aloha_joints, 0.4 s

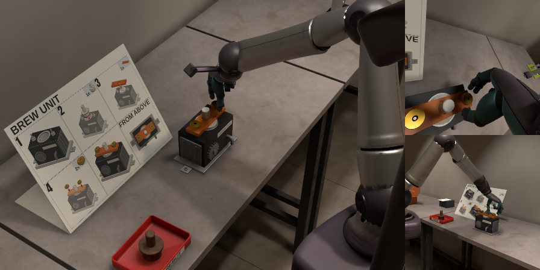R joints 28 38 40 95 -71 40 78, 633 -29 143, -1 0 -100, 90 -45 -1, 40, tips 15 20 124, 24 74 125, 6 74 125, -10 40 66, -22 39 59. Torso joints 698. Base. Camera -382 792 1167, 60 -45 -66, -61 -79 0
[0.484, 0.657, 0.691, 1.659, -1.241, 0.692, 1.356, 0.41, 0.015, 0.020, 0.124, 0.024, 0.074, 0.125, 0.006, 0.074, 0.125, -0.010, 0.040, 0.066, -0.022, 0.039, 0.059, 0.698, 0.000, 0.000, 0.000]

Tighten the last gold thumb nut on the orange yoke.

[0.474, 0.670, 0.678, 1.668, -1.276, 0.679, 1.393, 0.42, 0.015, 0.019, 0.125, 0.024, 0.075, 0.125, 0.006, 0.075, 0.126, -0.010, 0.040, 0.066, -0.021, 0.039, 0.060, 0.699, 0.000, 0.000, 0.001]
